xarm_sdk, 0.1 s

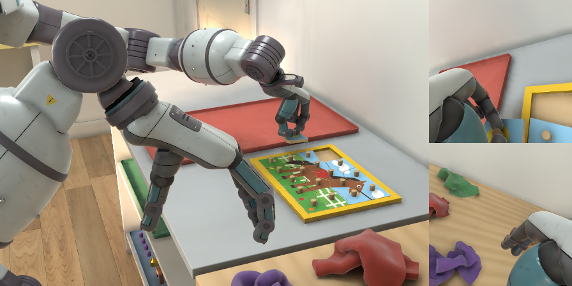R 682 -397 263, 0 0 -100, 100 0 0, 119, tips 21 -14 152, 30 130 154, 6 130 155. L 796 369 51, -4 -3 -100, -51 -86 5, 0, tips 24 -44 133, 28 -70 135, 9 -56 78. Base. Camera 787 -1025 654, -13 90 -41, 99 12 -4
right.set_servo_cartesian([681.5, -397.4, 263.4, -179.9, 0.1, 90.0])
right.set_gripper_position(850)
right.move_thumb(21.3, -13.5, 151.9)
right.move_index(30.0, 129.6, 153.6)
right.move_middle(5.7, 130.2, 154.5)
left.set_servo_cartesian([795.8, 369.3, 51.0, 177.2, 0.8, -31.0])
left.set_gripper_position(0)
left.move_thumb(24.1, -43.6, 132.7)
left.move_index(27.5, -70.5, 135.1)
left.move_middle(9.0, -56.2, 78.3)
base.move(0.0, 0.0, 0.0)

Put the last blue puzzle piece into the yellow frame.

right.set_servo_cartesian([681.5, -397.4, 263.3, -180.0, -0.1, 90.0])
left.set_servo_cartesian([843.8, 351.8, 50.0, 177.0, 0.3, -32.0])
left.move_thumb(25.4, -51.9, 129.4)
left.move_index(28.4, -62.9, 131.3)
left.move_middle(9.0, -56.3, 78.3)
